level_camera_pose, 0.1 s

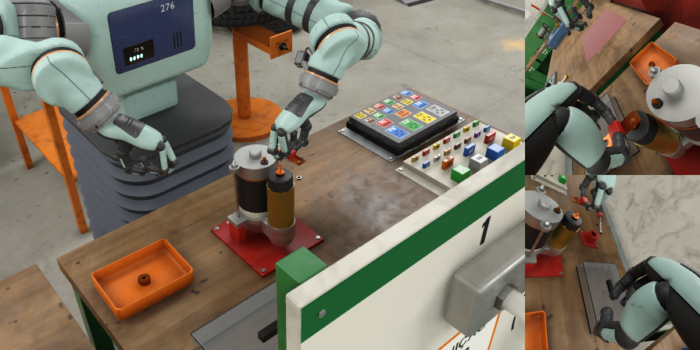R -187 543 727, 0 100 0, 98 0 -20, 6, tips 14 26 91, 15 52 91, 5 37 62. L 27 584 830, 0 100 0, 72 0 69, 6, tips 15 -25 90, 16 -51 92, 6 -38 53. Base. Camera 795, -2 60 80, 100 3 0
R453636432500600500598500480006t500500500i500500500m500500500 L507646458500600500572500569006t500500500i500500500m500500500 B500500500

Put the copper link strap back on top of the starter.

Rm500500499 L500648460499600500577501564000t501494498i501506497
